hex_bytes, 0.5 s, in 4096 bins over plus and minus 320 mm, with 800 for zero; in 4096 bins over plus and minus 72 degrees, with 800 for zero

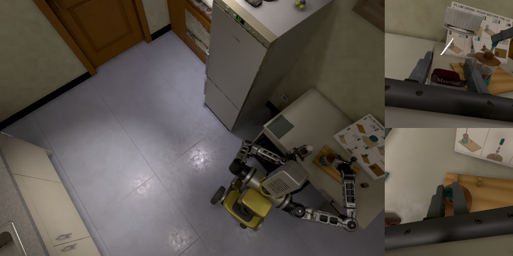R 1004 1505 346, 28 65 71, 93 0 -36, 14. L 820 1546 406, 89 -3 46, 46 0 -89, 55. Base. Camera 1679, -1 94 35, 100 1 0

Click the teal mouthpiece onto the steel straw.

8327FF7D3800800800FFF80876E7B57E48127FE986800800800
